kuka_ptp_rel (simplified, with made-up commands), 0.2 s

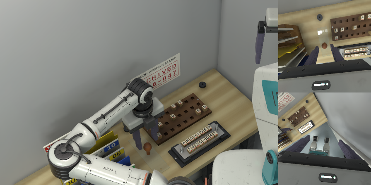R joints 145 0 -119 52 149 -107 46, 440 -32 1188, 0 0 -100, 0 -100 0, 128. L joints 126 78 -125 119 97 -88 77, 367 370 862, -1 0 -100, 63 -78 0, 52. Torso joints 269. Camera -490 201 2149, 63 13 -76, 10 -99 -9

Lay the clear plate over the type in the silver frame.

L: PTP_REL {A1 -0.17, A2 0.13, A3 0.00, A4 -0.03, A5 -0.05, A6 0.19, A7 0.11}
